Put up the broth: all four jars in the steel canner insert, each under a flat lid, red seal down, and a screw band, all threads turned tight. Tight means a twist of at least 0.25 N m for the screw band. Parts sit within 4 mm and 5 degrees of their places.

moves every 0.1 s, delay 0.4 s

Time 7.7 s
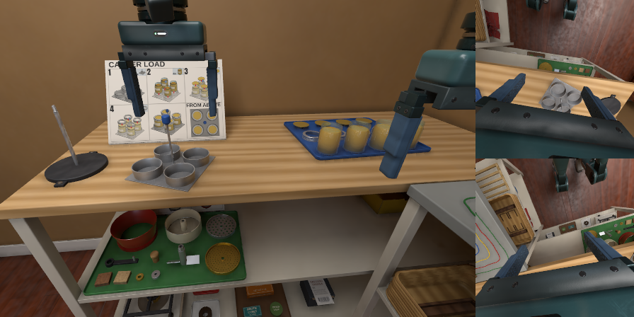C528 R559536307500600500400500497110e607487250 L475529341501600500400501497110e427488283 E499529

hold
R500499500 L500499500
R500495500e500495500 L500495500e500495500
R500489500e500489500 L500489500e500489500
R500484500e500483500 L500484500e500483500
R500480500e500480500 L500480500e500480500
R500476500e499478500 L500476500e501478500
R500473500e499477499 L500473500e502478500
R500475500e499478500 L500475500e501478500
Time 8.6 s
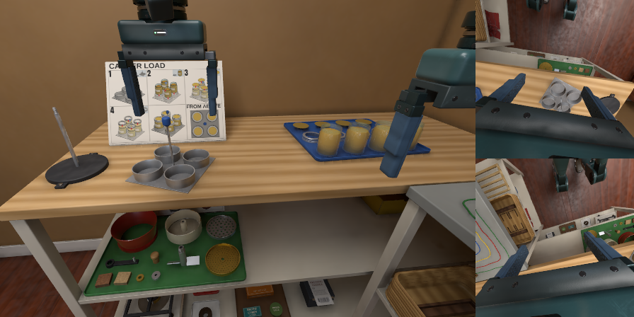C528 R559535307500600500400500497110e607486250 L475528341501600500400501497110e427487283 E499529

R500479500e500479500 L500479500e500479500
R500480500e500479500 L500480500e500479500
R500479500e500479500 L500479500e500479500
R500479500e500479500 L500480500e500479500
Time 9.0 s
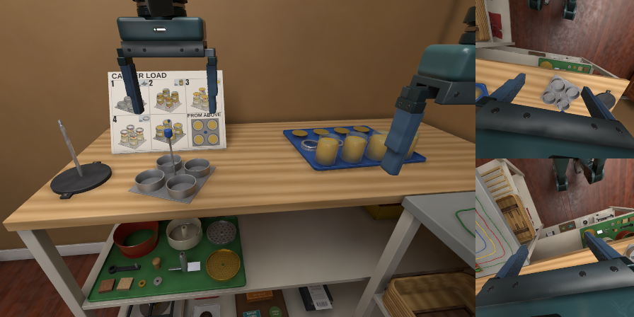C528 R559534307500600501400500497110e606485249 L475527341501600500400501497110e428486283 E499529

R500479500e500479500 L500480500e500479500
R500479500e500479500 L500478500e500479500
R500479500e500479500 L500479500e500479500
R500479500e500479500 L500479500e500479500
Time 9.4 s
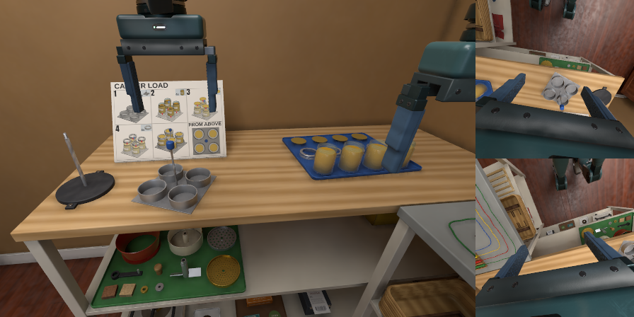C528 R559534307500600501400500497110e606485249 L474527341501600500400501497110e428486283 E499529

R500481500e500479500 L500480500e499479500
R500480500e500479500 L500480500e499479500
R500480500e500479500 L500480500e499479500
R500478500e500479500 L500479500e500479500
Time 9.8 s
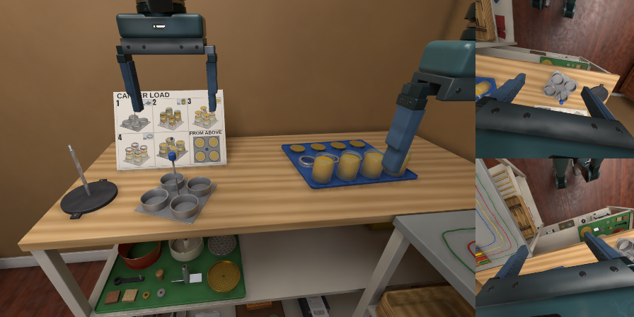C528 R559534307500600500400500497110e606485249 L474527341501600500400501497110e428486283 E499529

R500478500e500479500 L500478500e500479500
R500479500e500479500 L500479500e500479500
R500479500e500479500 L500479500e500479500
R500479500e500479500 L500479500e500479500
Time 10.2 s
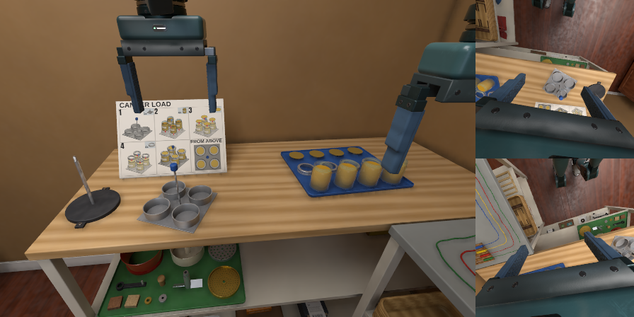C528 R559534307500600500400500497110e606485249 L475527341501600500400501497110e428486283 E499529

R500481500e501480500 L500481500e499479500
R500486500e502481501 L500486500e498480500
R500492500e501487501 L500492500e498487500
hold
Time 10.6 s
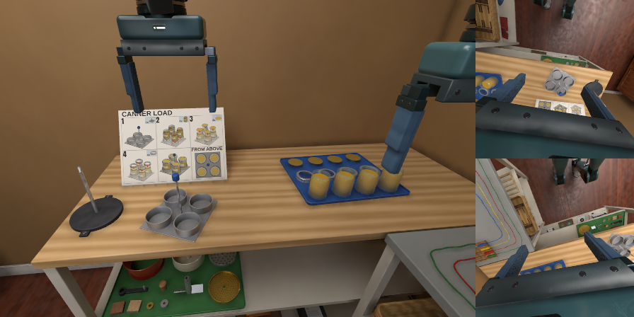C528 R559534307500600500400500497110e606485249 L474527341501600500400501497110e428486283 E499529

hold
hold
hold
hold
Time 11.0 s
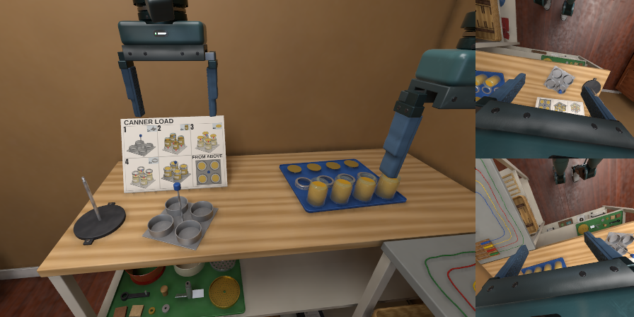C528 R559536307500600500400500497110e607487250 L475529341501600500400501497110e427488283 E499529

hold
B502497503
B506493508
B510488514
B514484519
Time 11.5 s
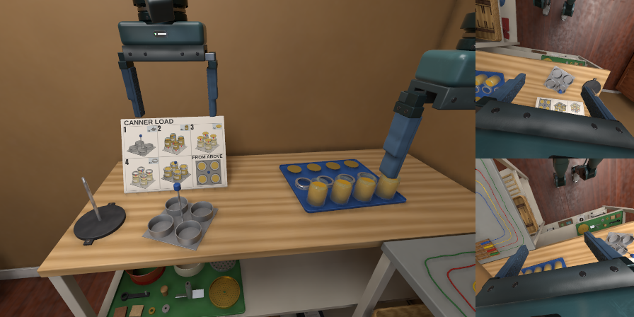C528 R559536307500600500400500497110e607487250 L475529341501600500400501497110e427488283 E499529

B518479524
B521476528
B524472532
B527469535
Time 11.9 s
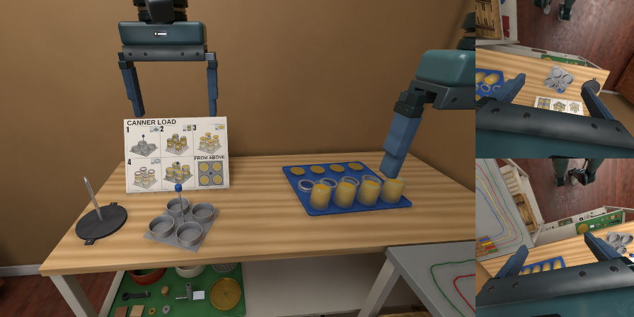C528 R559536307500600501400500497110e607487250 L475529341501600500400501497110e427488283 E499529

B529467538
B531466541
B532464543
B533463544
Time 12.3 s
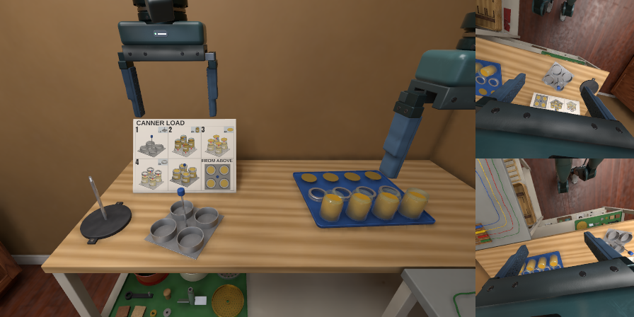C528 R559536307500600500400500497110e607487250 L475529341501600500400501497110e427488283 E499529

B533463543
B533464542
B532465542
B530466540
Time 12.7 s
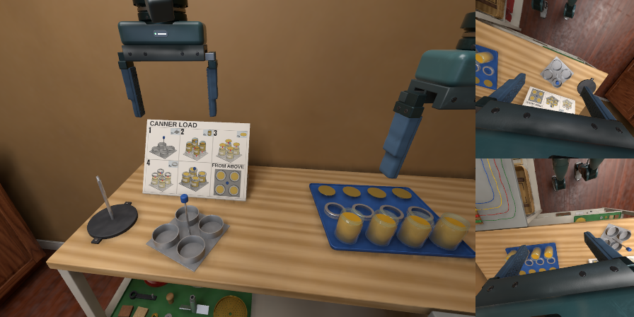C528 R559536307500600500400500497110e607487250 L475529341501600500400501497110e427488283 E499529

B528468537
B525471534
B523474531
B520478526
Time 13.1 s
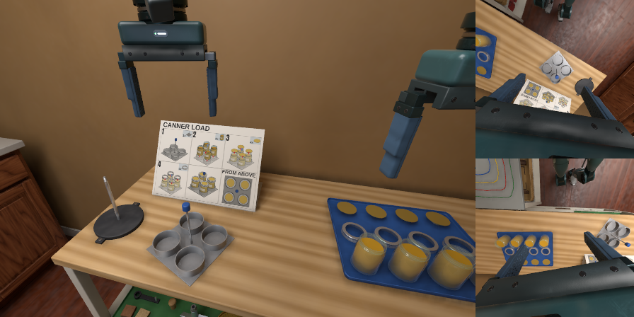C528 R559536307500600500400500497110e607487249 L475529341501600500400501497110e427488283 E499529

B516482521
B512486516
L499499499 B508490512
B504495506
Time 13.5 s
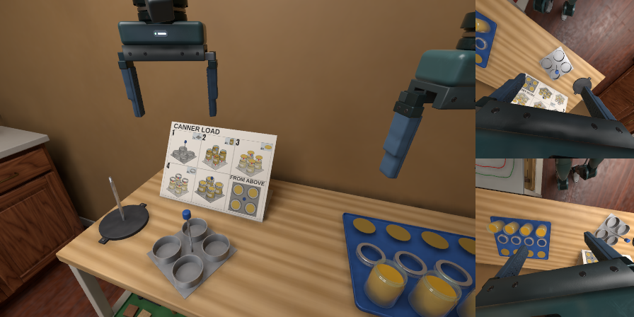C528 R559536307500600500400500497110e607487249 L475529341501600500400501497110e427488283 E499529

hold
hold
E497501
E478509
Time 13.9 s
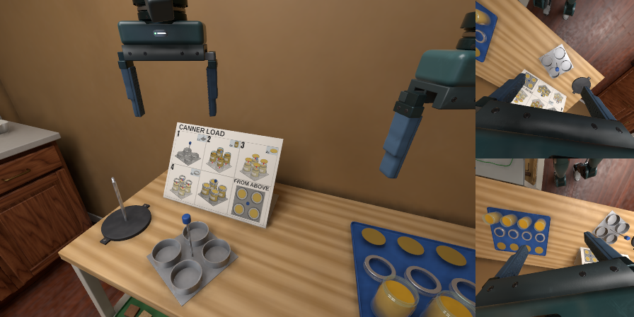C528 R559536307500600500400500497110e606487249 L474529341501600500400501497110e427488283 E499529

E449522
E420535
E408540
E418536
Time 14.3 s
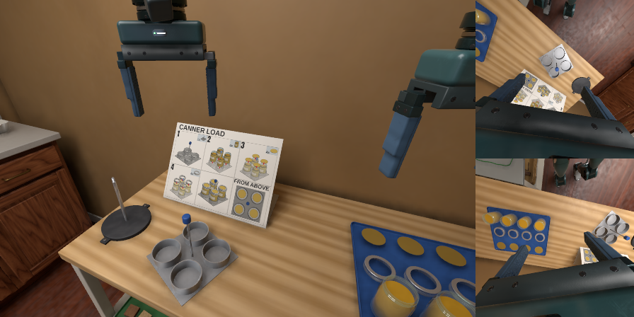C529 R558535308500600500400500495110e606487252 L472528340501600500400501495110e426488282 E498530

E447523
hold
hold
hold
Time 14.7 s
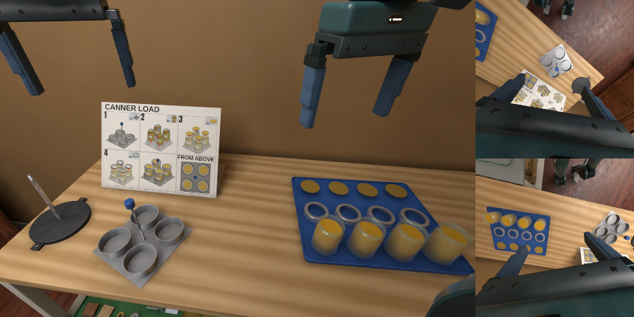C537 R528532324499600500408500461110e593484287 L437525326501600500408501462110e413485255 E478538

hold
hold
hold
hold
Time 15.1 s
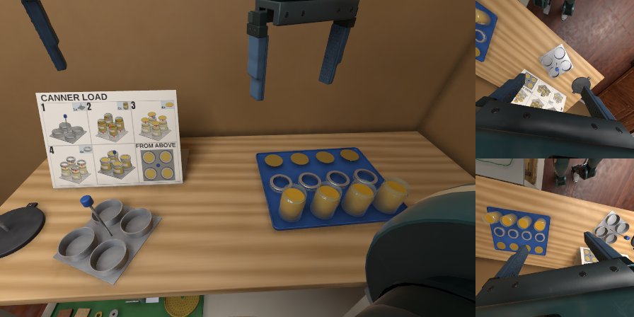C540 R519532326499600500412500453110e587483296 L428525320501600500411501454110e411484247 E473540

R502500501
R507500504501502500500
R514500508501504501500
R521500512502506502500e515507493
R527502514502507502500e519509491
R532503515503509502500e523514490
R537507516502510502500e526519491
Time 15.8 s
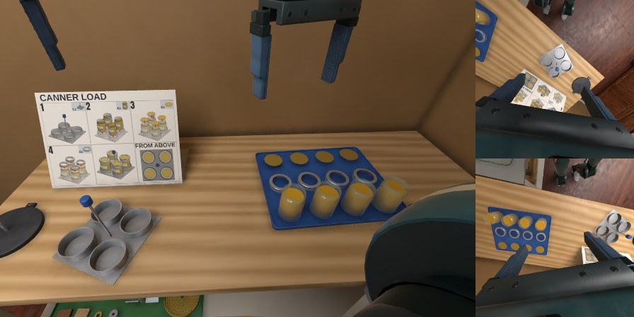C540 R522532328499600501410500455110e589484295 L428525320501600500411501454110e411484247 E473540

R541511517501510503500e528523490
R543515516501510503500e528527491
R542521514500509503500e528532493
R539527512499508503500e526536496
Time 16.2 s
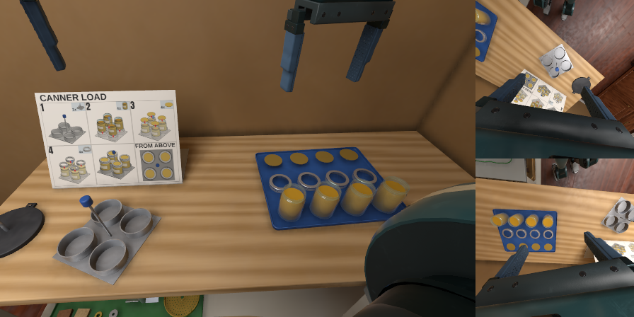C540 R535533334495600505406497467110e599490292 L428525320501600500411501454110e411484247 E473540

R534533511498507503500
R527537510497505503500
R518541508497503502500e514543507
R510543507496500501500e510544511
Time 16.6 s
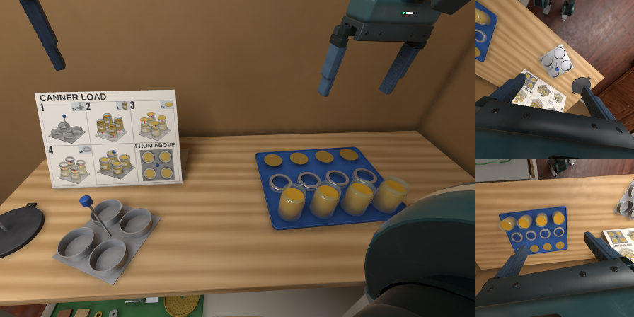C540 R552542341490599505403491479110e611504289 L428525320501600500411501454110e411484247 E473540

R501543506496497500500e504544517
R493541506497495500500e499539519
R486538506498493499500e494535523
R481534505499492498500e490531525
